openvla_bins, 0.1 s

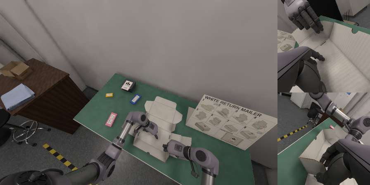R 200 389 613, -5 56 83, -91 -37 20, 24, tips 15 27 124, 22 66 125, 5 66 125, -11 40 64, -27 38 58. L 95 325 734, 0 59 81, -90 -35 26, 71, tips 15 12 122, 26 -104 125, 5 -43 74, -11 -40 66, -27 -37 60. Base. Camera 1649, 0 -58 -81

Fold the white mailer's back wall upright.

128 128 128 128 128 128 63 128 128 128 128 128 128 128 128 128 128 128 128 128 128 128 128 128 128 128 128 128 149 128 128 128 128 128 128 128 128 128 128 128 128 128 128 128 128 128 128
